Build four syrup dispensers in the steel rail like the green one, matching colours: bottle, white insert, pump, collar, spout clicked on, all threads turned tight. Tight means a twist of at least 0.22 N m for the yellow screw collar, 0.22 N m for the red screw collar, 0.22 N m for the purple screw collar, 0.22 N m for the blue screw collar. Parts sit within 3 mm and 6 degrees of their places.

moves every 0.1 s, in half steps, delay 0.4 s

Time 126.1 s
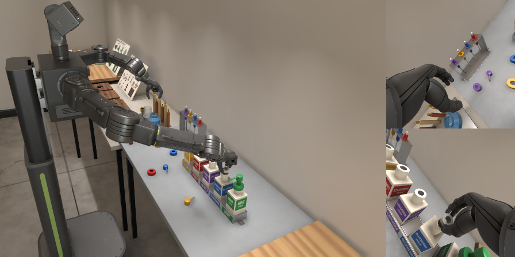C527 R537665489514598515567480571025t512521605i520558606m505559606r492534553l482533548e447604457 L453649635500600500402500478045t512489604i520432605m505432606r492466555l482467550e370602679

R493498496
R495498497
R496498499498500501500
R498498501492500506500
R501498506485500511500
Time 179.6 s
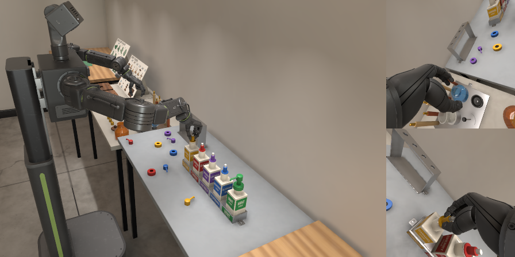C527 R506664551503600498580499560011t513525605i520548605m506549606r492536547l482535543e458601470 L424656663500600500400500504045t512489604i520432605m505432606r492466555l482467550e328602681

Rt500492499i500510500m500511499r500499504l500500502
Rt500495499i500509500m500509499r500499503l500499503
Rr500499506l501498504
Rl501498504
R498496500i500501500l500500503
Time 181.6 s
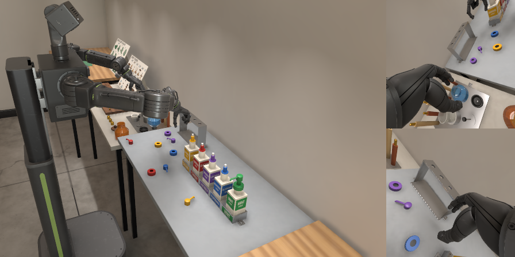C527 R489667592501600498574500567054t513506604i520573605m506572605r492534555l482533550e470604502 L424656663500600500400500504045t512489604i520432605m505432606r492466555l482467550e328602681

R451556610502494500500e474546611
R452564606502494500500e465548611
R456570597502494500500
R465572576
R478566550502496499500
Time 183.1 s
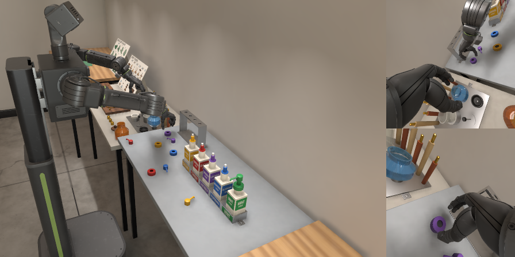C527 R472693633500600500568500574054t513506604i520573605m506572605r492534555l482533550e460623544 L424657663500600500400500504045t512489604i520432605m505432606r492466555l482467550e328602681

R499528498t500506500
R499514498t500505500i500495500m500495500
R500506498500502500500t500504500i500495500m500495500
Rt500504500i500495500m500495500
R499498496500500500500t500504500i500495500m500495500
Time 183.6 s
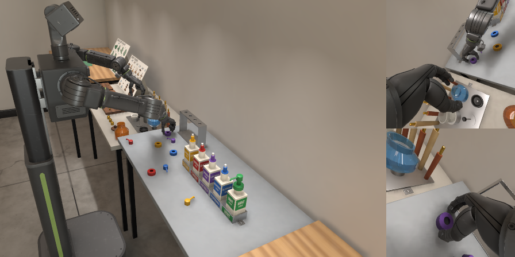C527 R472702633500600500568500574045t513511604i520568605m506568605r492534555l482533550e457628546 L424657663500600500400500504045t512489604i520432605m505432606r492466555l482467550e328602681

Rt500504500i500495500m500495500
Rt500499500i500495500m499500500
Rt500502500i500499500m500499500
Rt500508499i499498499m500497499r500500499l501500499
Rt501515498i499496499m500494498r500500497l501500498
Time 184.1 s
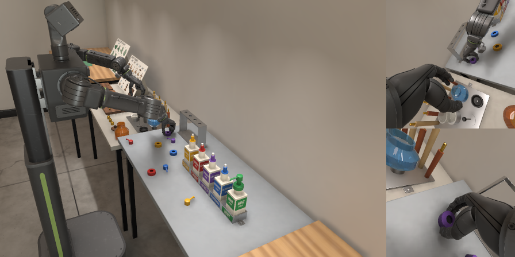C527 R472703633500600500568500573035t513515604i520562605m506562605r492534555l482533550e457628546 L424657663500600500400500504045t512489604i520432605m505432606r492466555l482467550e328602681

Rt500509499i499497500m500496499
Rt500509499i500496500m500495499l500500498
Rt500509498i500495499r500500498l500500498
Rt501511498i500493498m500492498r500500498
Rt501512498r500500498l501500498
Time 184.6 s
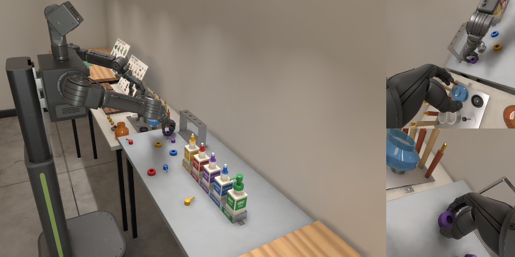C527 R472703633500600500568500574033t513516604i520561605m505562605r492534553l482533548e457628546 L424657663500600500400500504045t512489604i520432605m505432606r492466555l482467550e328602681

Ri499494499r500500498
Rt501513498r500500498l500500498
Rr500500498
Rt501514497i499494499l500500498
R500486498r500501498l500501499
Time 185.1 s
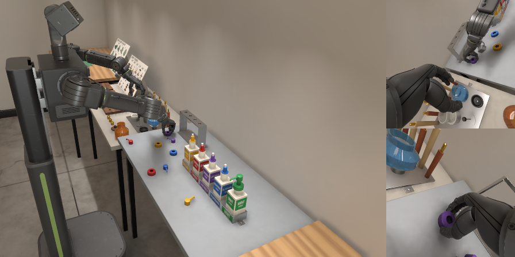C527 R472703633500600500568500574033t513516604i520560605m506561605r492534550l483533546e457628546 L424657663500600500400500504045t512489604i520432605m505432606r492466555l482467550e328602681

R500468498t501515497
R501442496i499493499m499492498
R499418496r499501499l500501499
R499402498t501515497e525442490
R499398498t501516496i499492498
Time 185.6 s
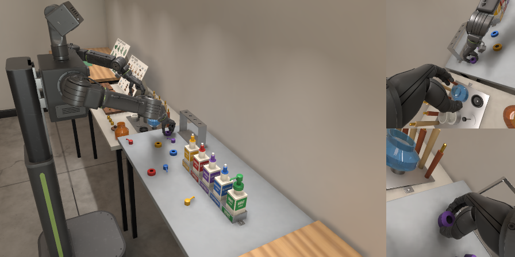C527 R472701633500600500568500574032t513516604i520560605m506561605r492534548l482534544e458627546 L424657663500600500400500504045t512489604i520432605m505432606r492466555l482467550e328602681

R499406498r500501500
R499422498500500500500
R499446498
R499470498
hold
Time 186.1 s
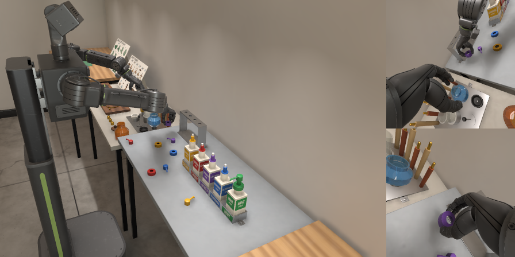C527 R472682633500600500568500573032t513516604i520560605m505561605r491535547l482535543e463616543 L424657663500600500400500504045t512489604i520432605m505432606r492466555l482467550e328602681

hold
hold
B500499500
B500491500
B500477500
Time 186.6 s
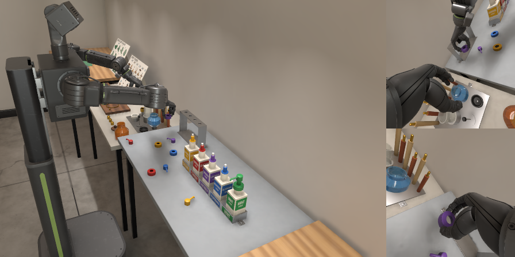C527 R472676633500600500568500574032t513516604i520560605m505561605r492536547l482535543e464613542 L424657663500600500400500504045t512489604i520432605m505432606r492466555l482467550e328602681

B500461500
B500449499
B499442499
B499442499
B499447499
B500459499
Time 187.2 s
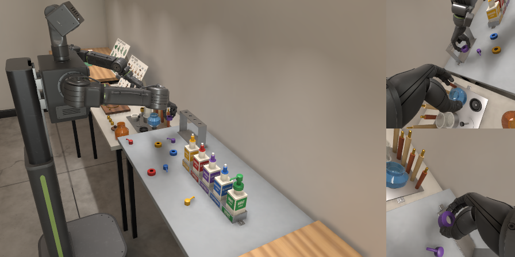C527 R476676624500600500568500574032t513516604i520560605m505561605r492536547l482535543e471613529 L428657654500600499400500504045t512489604i520432605m505432606r492466555l482467550e335602668

B500474500
Rt500516497
hold
hold
hold
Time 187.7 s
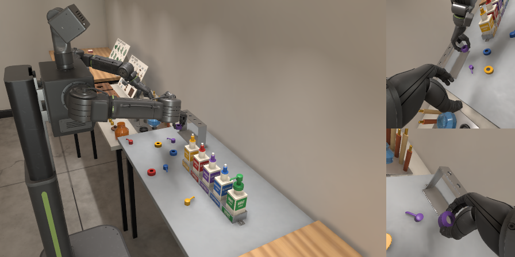C527 R489675598500600500568500573032t513516604i520560605m505561605r492536547l482535543e481613508 L441656629500600500400500505045t512489604i520432605m505432606r492466555l482467550e346602647

hold
hold
hold
hold
hold
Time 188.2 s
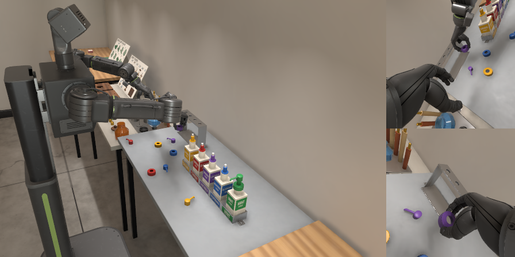C527 R489676599500600500568500573032t512516604i520560605m505561605r492536547l482535543e481613508 L441657629500600499400500504045t512489604i520432605m505432606r492466555l482467550e346602647

hold
hold
R510474486500496500500
R523450475500492500500
R545434451500484500500
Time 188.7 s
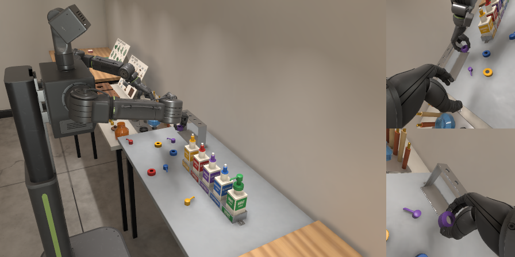C527 R489676599500600500568500573032t512516604i520560605m505561605r492536547l482535543e481613508 L441657629500600500400500505045t512489604i520432605m505432606r492466555l482467550e346602647

R560434428500478500500
R573442408500472500500e529458402
R575450401500470500500
R574458394500468500500
R571462392500468500500
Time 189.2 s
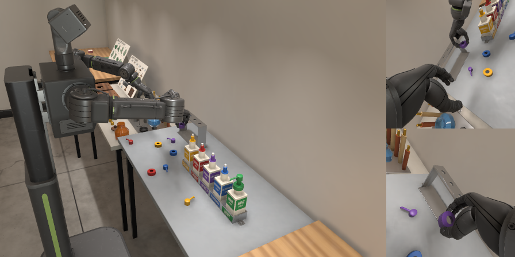C527 R494668594500600500564500577032t512516604i520560605m505561605r492536547l482535543e485608499 L441657629500600500400500505045t512489604i520432605m505432606r492466555l482467550e346602647

R566466386500466500500
R561472383500466500500
R556476378500466502500e488496403
R550478374500466502500e484500410
R545480373500464500500e481500415
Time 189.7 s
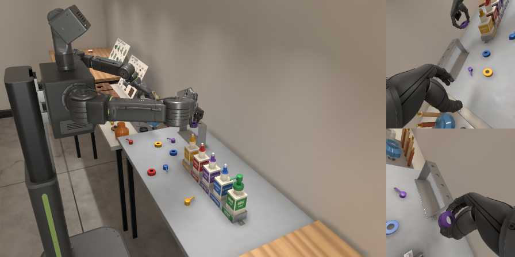C527 R510658573501600500545500590032t512516604i520560605m505561605r492536547l482535543e488602476 L441657629500600500400500505045t512489604i520432605m505432606r492466555l482467550e346602647

R539484371500464500500
R531488370500464500500
R525490368500466500500
R519498367500466500500
R515504370498466500500
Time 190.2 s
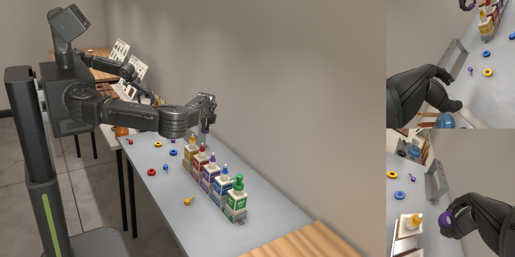C527 R521653546500600500520500598032t512516604i520560605m505561605r492536547l482535543e485602455 L441657629500600500400500505045t512489604i520432605m505432606r492466555l482467550e346602647

R508516389498472501500
R502522414498478501500
R499518451
hold
R497502495498498500500
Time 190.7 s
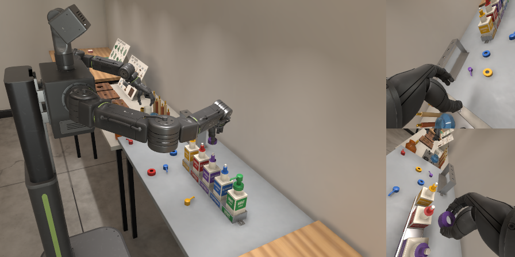C527 R527652519500600501496499600032t512516604i520560605m505561605r492536547l482535543e478605441 L441656628500600500400500505045t512489604i520432605m505432606r492466555l482467550e346602647

Rt502516497m501491498
R498500500
hold
R496502499
R494504499
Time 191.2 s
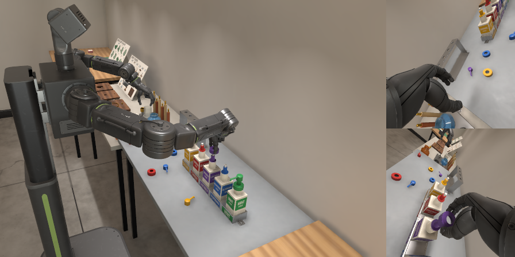C527 R527655510500600500488500599032t512516604i520560605m505561605r492536547l482535543e477606439 L442656628500600500400500505045t512489604i520432605m505432606r492466555l482467550e346602647

R494516499e500496500
R496528499e500504502
R496536499e501510504
R498538500e503512507
R498534500e503512507
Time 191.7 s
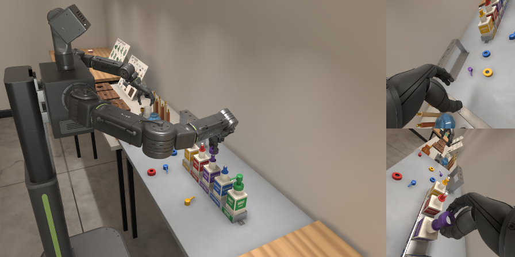C527 R527656510500600500488500599032t513516604i520560605m506561606r492536547l482535543e477606439 L442656628500600500400500505045t512489604i520432605m505432606r492466555l482467550e346602647

R498530500
R496522499
R498518500
R498510500
hold
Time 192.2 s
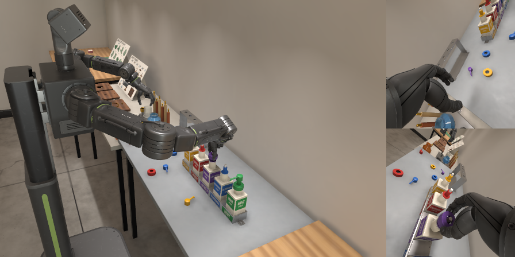C527 R527664510500600500488500599032t513516604i520560605m506561606r492536547l482535543e477608439 L442657628500600500400500505045t512489604i520432605m505432606r492466555l482467550e346602647

hold
R499502498500544500500
R500502498498590500500
R499502498498620500500
R499502498500626498500
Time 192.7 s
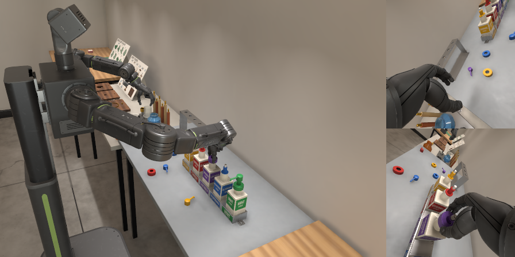C527 R526667510500600500488500599032t513516604i520559605m506561606r492536547l482535543e477609440 L441656628500600500400500505045t512489604i520432605m505432606r492466555l482467550e346602647

R496502499502624499500
R498502500502624499500
R500502498502628499500e514504520
R500502498503632497500t504516497m499491497
R500502498501626496500
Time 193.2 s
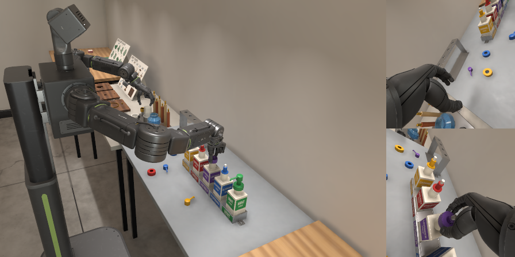C527 R527667510499600498552502585032t512516604i520559605m506561606r492536547l482535543e472605432 L441656629500600500400500505045t512489604i520432605m505432606r492466555l482467550e346602647

R499502498501610496500e537514562
R498502500500596500500e540488567
R496502499500576500500t501509499i499496500m500495499e538456565
R499500498498550500500t500501500i500499500m500499500
Rt500499500i500501500m500501500e517468533
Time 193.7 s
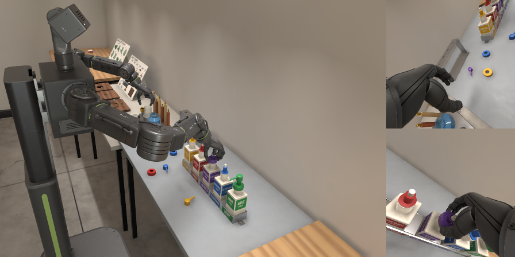C527 R527667510499600500600501510032t513516604i520560605m505561605r492536547l482535543e477607439 L441657629500600500400500505045t512489604i520432605m505432606r492466555l482467550e346602647

Rt500498500i500501500m500501500
R497502497500500500500t500498500i500502500m500502500e504482507
R497500497500496500500t500497500i500502500m500502500e503486503
R498498500500474500500t500495500i500507500m500506500r500499502l500499501e494486490
R498498500500436500500t500497500i499507500m500504500r500499503l500498504
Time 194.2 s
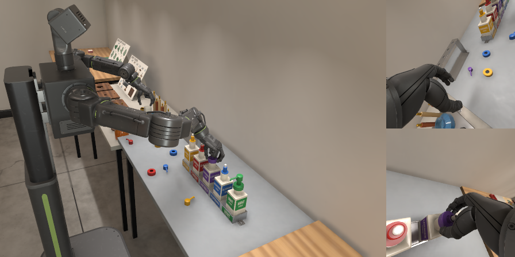C527 R527667510500600500595500468035t513515605i521561605m505563606r492536547l482535543e482601447 L441657629500600500400500505045t512489604i520432605m505432606r492466555l482467550e346602647

R498500500500398500500r500497504l500499503
R497500497500374500500i499501500r500499505l501499503
R497498497500370500500i500499500l501500504
R499498498502376500500
R500496500502382500500r500500502l500500503
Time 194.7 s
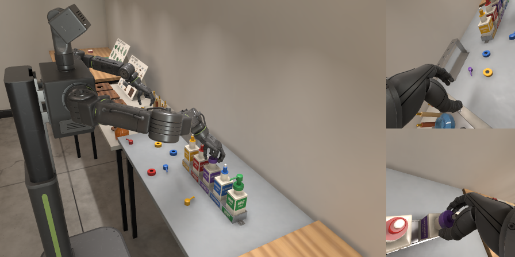C527 R527667510500600500599500489045t513510605i520568606m505568606r492535549l482533545e479599442 L441657629500600500400500505045t512489604i520432605m505432606r492466555l482467550e346602647

R500496500504388499500r500500502
R502496500504392499500
R502496500504390499500
R500496500504380499500e529526544
R498496501504370499500
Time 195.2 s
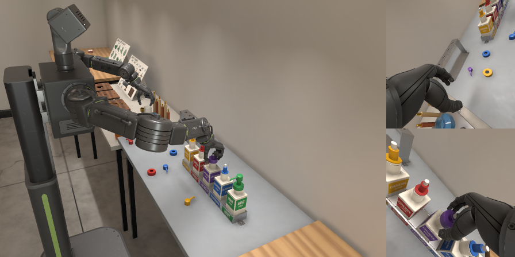C527 R526668510498600498569503572046t513510605i520568606m505568606r492534554l482533549e474598433 L441656628500600500400500505045t512489604i520432605m505432606r492466555l482467550e346602647

R495496503504366499500
R495496503504380501500e544514593
R496496501502404500500
R496496499500428500500
R494500499498440500500e522492565
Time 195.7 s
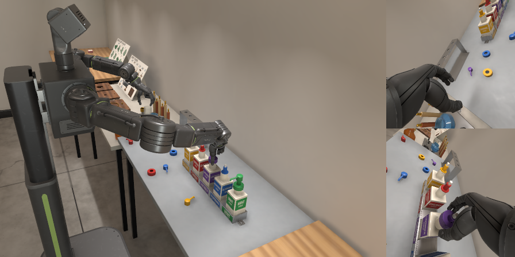C527 R527667510500600499490501599046t513510605i520568606m505568606r492534555l482533550e479603442 L442656628500600500400500505045t512489604i520432605m505432606r492466555l482467550e346602647

R494502501500446500500e524458580 Le503500503
R498498500498456500500e520442579 Le504502501
hold
R501494496499490498500
hold
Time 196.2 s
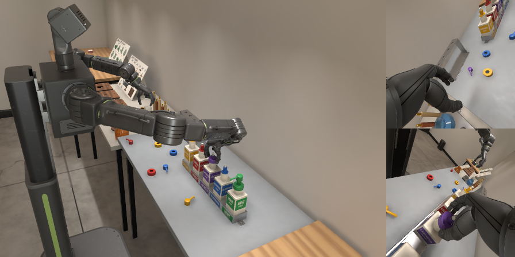C527 R526667510500600501432499573046t513510605i520568606m505568606r492534555l482533550e485602458 L441656628500600500400500505045t512489604i520432605m505432606r492466555l482467550e346602647

hold
hold
R500498498e506494518
R505498497t500503500i500497500m500497500e505488524
Rt500505500i500495500m500494500
